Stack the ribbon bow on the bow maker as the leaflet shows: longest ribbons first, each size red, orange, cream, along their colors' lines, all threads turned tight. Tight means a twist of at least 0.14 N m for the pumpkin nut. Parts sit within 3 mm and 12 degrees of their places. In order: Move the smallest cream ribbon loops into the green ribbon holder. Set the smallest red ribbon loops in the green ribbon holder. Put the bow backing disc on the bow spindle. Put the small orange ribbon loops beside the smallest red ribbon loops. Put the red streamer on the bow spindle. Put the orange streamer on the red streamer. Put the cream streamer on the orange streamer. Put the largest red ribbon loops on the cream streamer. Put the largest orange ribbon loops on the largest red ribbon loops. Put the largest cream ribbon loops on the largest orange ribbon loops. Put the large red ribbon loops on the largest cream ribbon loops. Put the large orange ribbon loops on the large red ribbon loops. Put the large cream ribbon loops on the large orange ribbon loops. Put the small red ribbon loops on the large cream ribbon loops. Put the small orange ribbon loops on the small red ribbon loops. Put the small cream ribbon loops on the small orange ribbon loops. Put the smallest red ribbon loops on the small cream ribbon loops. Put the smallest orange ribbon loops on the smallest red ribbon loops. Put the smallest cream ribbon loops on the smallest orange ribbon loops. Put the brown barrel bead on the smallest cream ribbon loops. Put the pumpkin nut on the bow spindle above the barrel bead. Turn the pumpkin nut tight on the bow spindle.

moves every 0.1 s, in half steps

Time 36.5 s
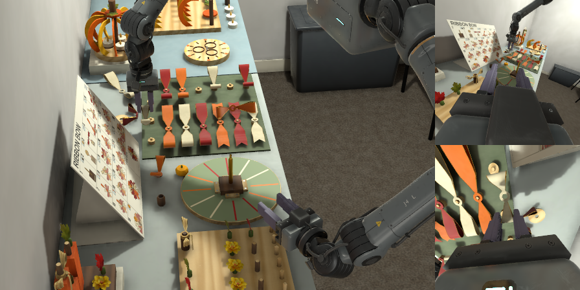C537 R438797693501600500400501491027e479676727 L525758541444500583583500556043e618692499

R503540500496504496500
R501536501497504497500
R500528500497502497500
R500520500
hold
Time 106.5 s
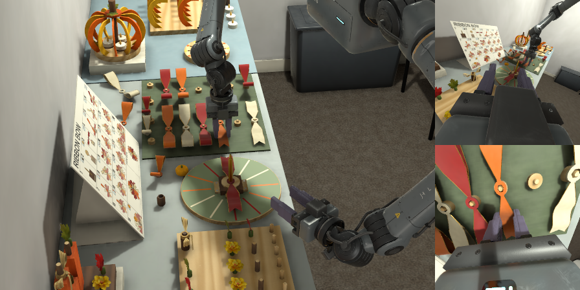C537 R498811678500600500599500510028e498698741 L533757545437501578578501563049e623685499

R500500500500500500493
hold
R500500500500500500493
hold
hold
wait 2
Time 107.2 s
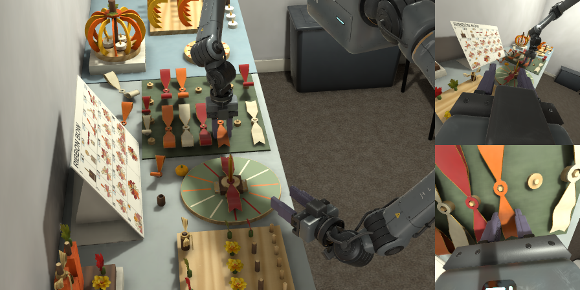C537 R498811678500600500599500510034e498698741 L533757545437501578578501563049e623685499

R500478500
R500452500e493474510
R500426492500494500500
R505406479500486500500
R508394473500474500500
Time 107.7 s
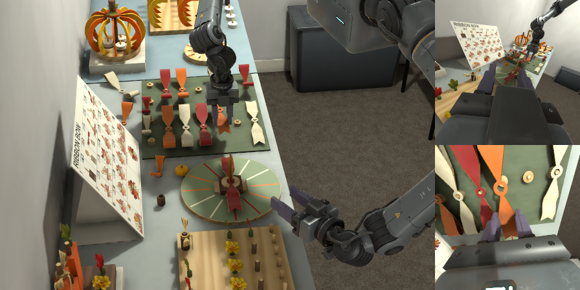C537 R499795676500600499599500515034e496692743 L533757545437501578578501563049e623685499

R510392469501462499500
R515406448501456499500e448474450
R521428420500456500500e425472408
R528460401500456500500e417470370
R529486391501456499500e421464344
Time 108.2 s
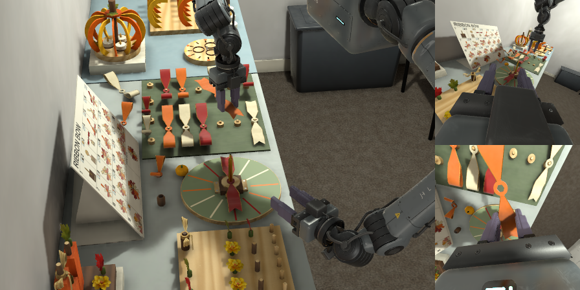C537 R503774661500600499587501549034e481684725 L533757545437501578578501563049e623685499

R531498386501456499500e437456329
R532500388500456500500e461458334
R532504388500456500500e485482352
R532508388499458499500e506504371
R532516394499460499500e517514386
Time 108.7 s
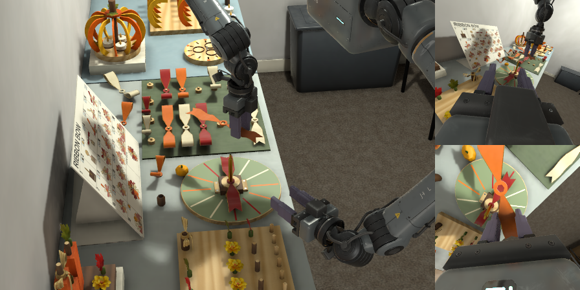C537 R512774627500600500556500583034e472677681 L533757545437501578578501563049e623685499

R528522403500466500500
R522522427500480500500
R513520452497492500500
R505518479
R502514493
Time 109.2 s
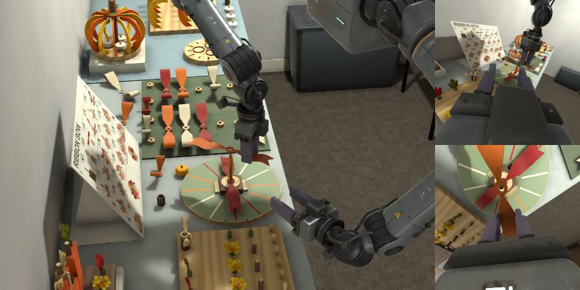C537 R517780610501600500541500591034e477682664 L533757545437501578578501563049e623685499

R499510499
R500508500
hold
hold
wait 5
R500502500
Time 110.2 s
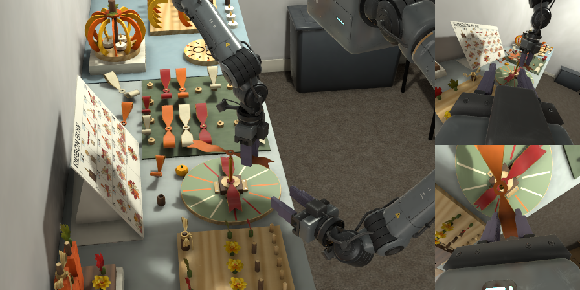C537 R517782610501600500541500591034e478683664 L533757545437501578578501563049e623685499

R501506501
R501516501
R500526500
R500530500
R501534499
